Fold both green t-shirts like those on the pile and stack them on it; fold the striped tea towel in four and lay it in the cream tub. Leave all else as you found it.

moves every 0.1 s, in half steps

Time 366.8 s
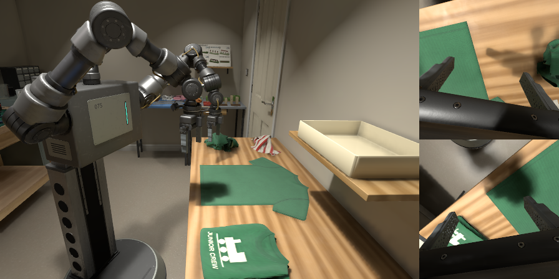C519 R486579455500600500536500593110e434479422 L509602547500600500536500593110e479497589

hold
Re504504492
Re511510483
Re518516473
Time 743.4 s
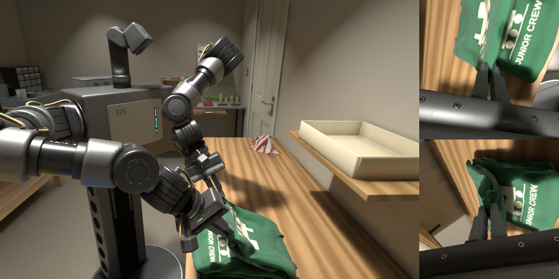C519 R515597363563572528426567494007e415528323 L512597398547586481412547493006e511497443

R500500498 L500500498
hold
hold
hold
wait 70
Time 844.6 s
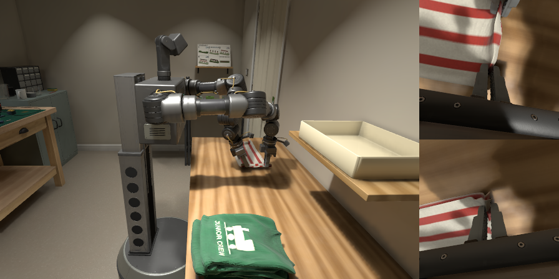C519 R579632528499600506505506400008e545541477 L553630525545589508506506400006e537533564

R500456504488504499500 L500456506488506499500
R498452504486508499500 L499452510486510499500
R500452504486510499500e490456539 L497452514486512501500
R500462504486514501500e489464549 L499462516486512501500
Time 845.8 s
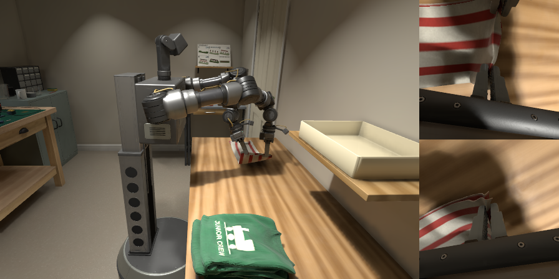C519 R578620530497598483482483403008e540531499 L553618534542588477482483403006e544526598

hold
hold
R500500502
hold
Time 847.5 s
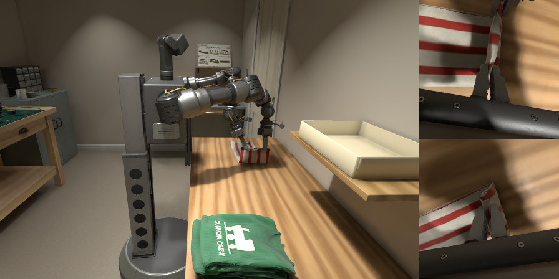C519 R581620555500599483499483401008e549531519 L555619555545588485499483401006e535526617

R500500502 B511501579
B511501580
B511501580
B510501575
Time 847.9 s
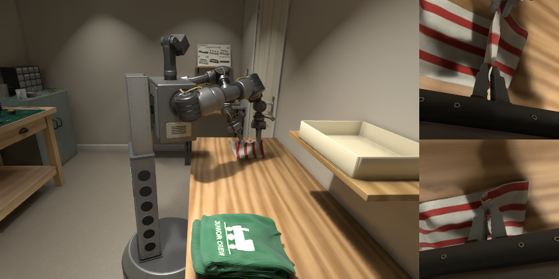C519 R578620588504598483521483404008e554531546 L553619582547588495521483404006e520526638

L498500498500498500500 B510501571
B509501561
R500500498500500500495 L500500498 B507500551
B505500539
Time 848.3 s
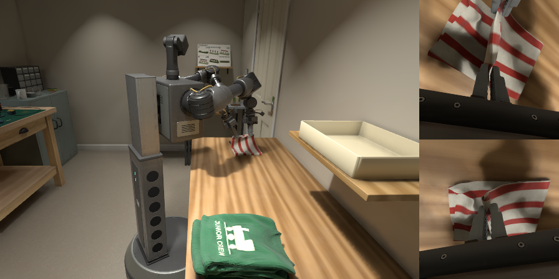C519 R570620614507598484538483409007e554531568 L547619604547588504539483409006e504526652

B503500526
R500498496 L500498496 B502500513
R502500496 L502498496500502500500
R504500496 L502500496
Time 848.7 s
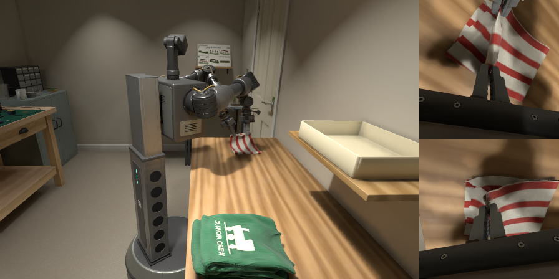C519 R567620620508598484542482411005e554531574 L544619609547588506543483411006e499526655

hold
hold
hold
R504504502500508498500 L501504510500508500500
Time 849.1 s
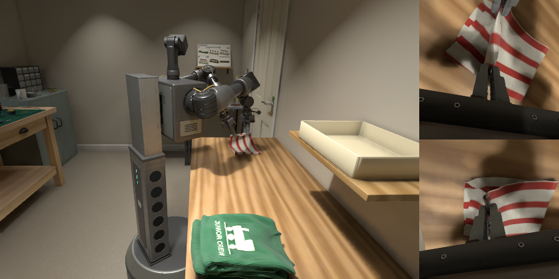C519 R567620620507598484542483411005e554531573 L544619609547588506542483411006e499526656

R512508505500516498500e490502507 L503508518500516498500
R514512509500522496500 L503512526500522498500
R513512511500520496500 L500512528500522496500
R510514509502520496500 L501514526500522498500
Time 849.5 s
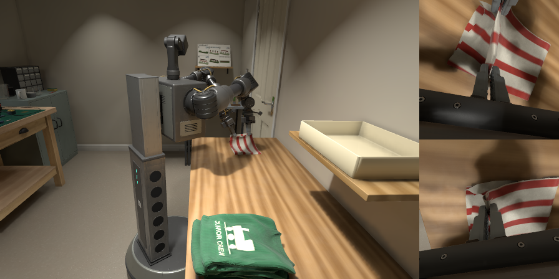C519 R569621621507598484533482407005e552532575 L545620612548588501533483407006e494530663

R510514507502520496500 L503516524500520498500
R508516506502520496500 L505518524500520498500
R508518506500518496500 L503520526500518498500
R506520508500516496500 L503520526500516498500
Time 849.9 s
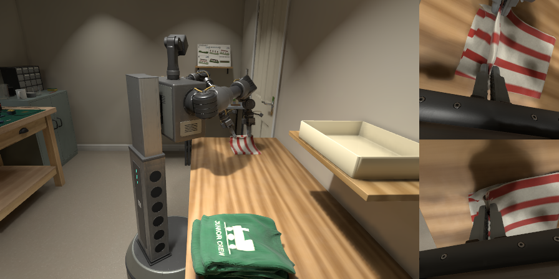C519 R571625622507598484519483403005e551536577 L546624617549587494519483403006e488535672

R504520508500516494500 L501522524500516498500
R504524506500516496500 L503522522500516498500
R504526506502514496500 L501524522500514498500
R504530508502510498500 L501526518502510498500
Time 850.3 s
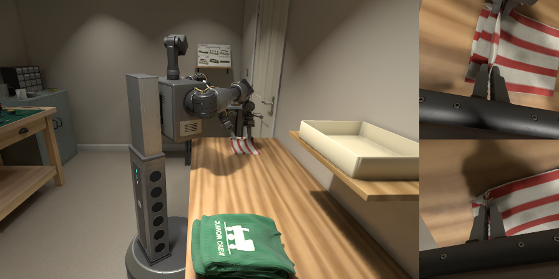C519 R572628624508598483510483402005e548542579 L546628621549586490510483402006e483540677

R501530510504508500500 L501528516502508500500
R502522506 L499520510
R500510502
L500500500
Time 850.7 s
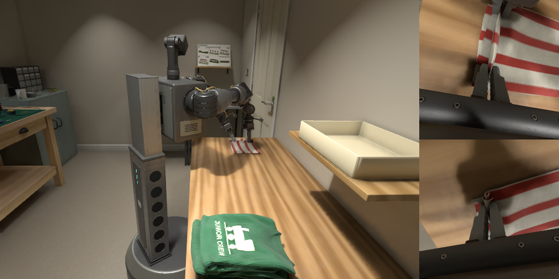C519 R572633625507599485505484401005e547546580 L546632624549586488505484401006e481543679

hold
hold
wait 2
L500498498
hold
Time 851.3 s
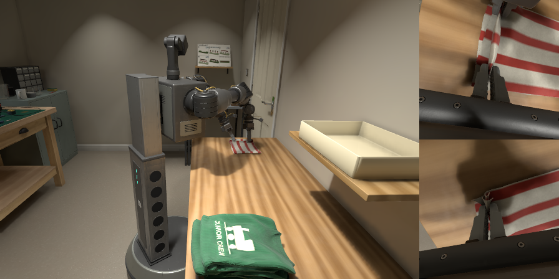C519 R572633625508599485505484401005e547545580 L546632624549586488505484401006e481543678

hold
hold
R500500500500500500511 L500500500502500500510
hold
hold
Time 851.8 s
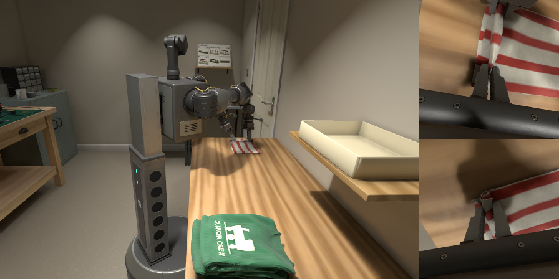C519 R572633625508599485505484401016e547545580 L546632624549587489505484401006e482543678

hold
hold
hold
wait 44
R500500500500500500510 L500500502500500500510
